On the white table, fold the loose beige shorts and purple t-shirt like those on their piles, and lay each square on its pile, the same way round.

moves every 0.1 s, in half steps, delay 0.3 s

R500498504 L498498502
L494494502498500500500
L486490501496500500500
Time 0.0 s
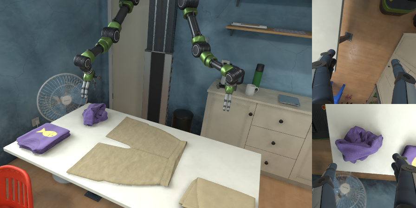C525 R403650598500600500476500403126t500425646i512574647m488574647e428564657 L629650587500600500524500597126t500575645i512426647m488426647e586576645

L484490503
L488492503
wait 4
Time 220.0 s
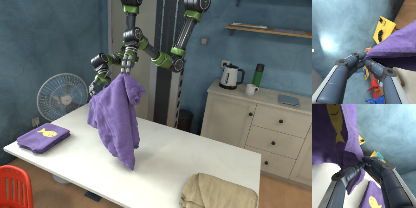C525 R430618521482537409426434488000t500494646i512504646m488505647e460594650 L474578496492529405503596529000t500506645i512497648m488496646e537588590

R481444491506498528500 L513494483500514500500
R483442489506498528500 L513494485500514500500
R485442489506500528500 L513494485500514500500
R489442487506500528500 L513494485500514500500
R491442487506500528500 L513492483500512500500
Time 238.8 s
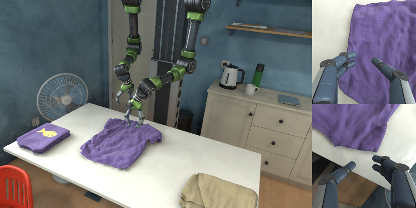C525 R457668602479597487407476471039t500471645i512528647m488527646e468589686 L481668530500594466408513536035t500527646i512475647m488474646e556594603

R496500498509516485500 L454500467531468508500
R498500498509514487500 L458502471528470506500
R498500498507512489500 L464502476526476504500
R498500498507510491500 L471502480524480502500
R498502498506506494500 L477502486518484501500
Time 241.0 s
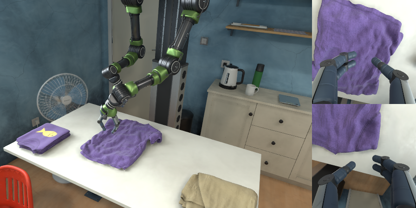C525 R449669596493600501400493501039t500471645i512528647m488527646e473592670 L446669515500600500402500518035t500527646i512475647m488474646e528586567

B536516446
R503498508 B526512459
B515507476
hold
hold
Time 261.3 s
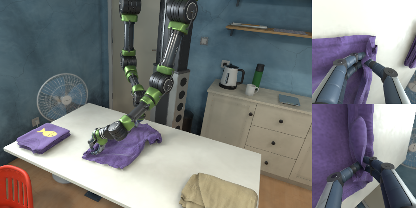C525 R470692573445579525428439534000t500489644i512503646m488504647e461606641 L432693499464592517417461539000t500507645i512496646m488495647e517602535

R508496497493500482500i500510501m500511501 L502496500491500481500t500510501i500489501m500490501
R510498497491500481500t500497500i500503500m500504500 L506498498491500481500t500503500i500496500m500497500
R512498495490500479500 L508496495491500481500
R514498495490500479500t500501500m500499500 L510498493491500481500
R516498495490500479500 L511496491493500482500
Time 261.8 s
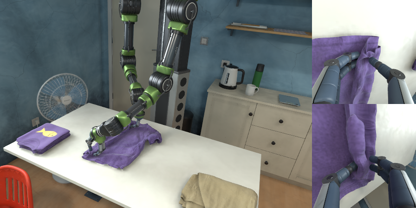C525 R472691572454586521422449536028t500477645i512522646m488522646e460606645 L432693499477597511412475541025t500522646i512480647m488480647e516602537

R518498495490500479500 L515498491493500484500
R518498495490500479500 L517498491493500486500
R520498493491500483500 L519498491493500488500
R522500492493500486500 L521498488
R523500490495500490500 L525500488
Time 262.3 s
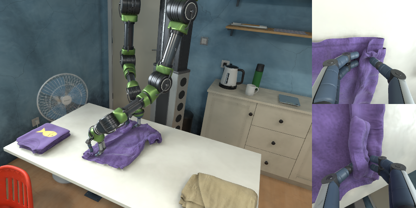C525 R475691570468593515415464539027t500478645i512522646m488521646e460605649 L435693497489599505410488542025t500521645i512480646m488480647e516602537

R523500490495500492500 L527500488500500496500
R523498490495500492500 L527498488
R524498492495500492500 L525498488
R522498492495500492500 L523498488498500498500
R520498493495500492500 L521498490
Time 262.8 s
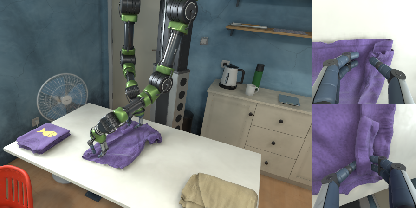C525 R479691569475596511413473541027t500478645i512522646m488521646e460605649 L439693495494600503410493542025t500521645i512480646m488480647e517602538

R518494493497500492500 L520492493498500498500
R516486495498500494500 L518484495
R514474495498500494500 L516472495
R512466497 L514464497
R508460499498500494500 L508458497500500498500
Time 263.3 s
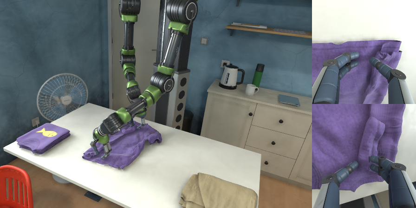C525 R483690566481598509411479541027t500478645i512522646m488521646e460605649 L444692492495600502410495542025t500521645i512480646m488480647e519603539

R504460502498500494500 L504458500
R494460504497500492500 L500458502498500496500
R486460505497500492500 L494458502498500496500
R479458510497500492500 L490456505498500496500
R473458512495500492500 L486454505498500494500
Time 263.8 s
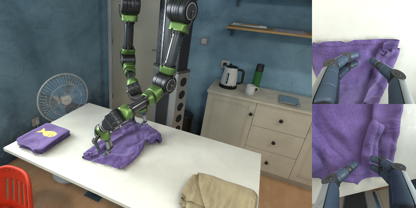C525 R485683566485599507411483542027t500478645i512522646m488521646e460605651 L445685491496600502409496542025t500521645i512480646m488480647e522604541

R465456515496500494500 L482452507
R461458517496500494500 L480454507498500494500
R469468512498500496500 L484466505
hold
hold
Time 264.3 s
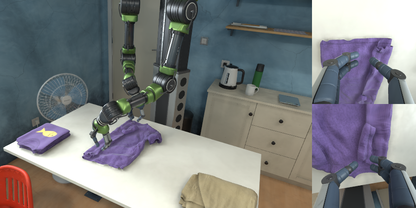C525 R480675567490599504410489542027t500478645i512522646m488521646e461604658 L443676492499600500409499542025t500521645i512480646m488480647e522604542

L500498502
hold
hold
hold
R498504500498502498500t500495500i500504500m500505500 L502498502t500504500i500495500m500496500
R494512496498504494500t500493500i500506500m500507500 L504498500t500506500i500494500m500494500
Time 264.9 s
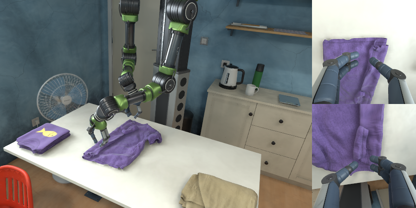C525 R477672569492600504410491542027t500478645i512522646m488521646e462603659 L441673492501600500409501542025t500521645i512480646m488480647e521604541

R490522495495506490500m500506500 L506498500t500505500m500495500
R489530491493506488500t500497500 L508498497
R487536487491510485500 L508498497
R485542485491512483500 L510498497
R485548483488514479500 L512498497
R487550485486514477500 L514498495
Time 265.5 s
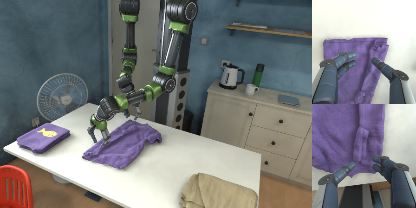C525 R475676567497600501411497545039t500471645i512527646m488528646e463603659 L442673492501600500409501542035t500527645i512474646m488475647e521604542

R491550487486512479500 L514498495
R495546490489510483500 L514498495500500502500
R503542492 L516500497
R511534491 L516500497
R519524489 L516500497
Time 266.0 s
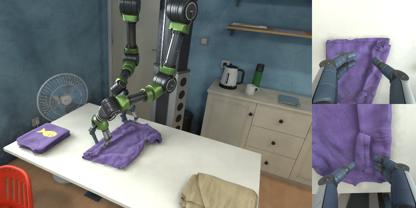C525 R473684564510599494415512552040t500471645i512527646m488528646e466604658 L444673491501600500409501542036t500527645i512474646m488474647e522604542

R525514484 L516498495
R531506480 L516498495
R534502477 L516498495
R536500475 L516498497
R536500475 L514498497
